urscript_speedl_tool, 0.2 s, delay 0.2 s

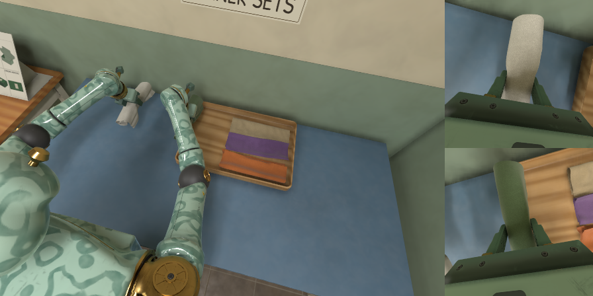R -110 748 624, 11 91 39, 97 -1 -25, 48. L -351 749 697, 11 90 42, 97 -1 -24, 47. Base. Camera 874, 4 85 53, 100 -5 0

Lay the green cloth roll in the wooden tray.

speedl(in_tool([0.000, 0.000, 0.000, 0.00, 0.00, 0.00]), a=5) # right
rq_move(157) # right
speedl(in_tool([0.000, 0.000, 0.000, 0.00, 0.00, 0.00]), a=5) # left
rq_move(158) # left
set_base([0.000, 0.000, 0.00])
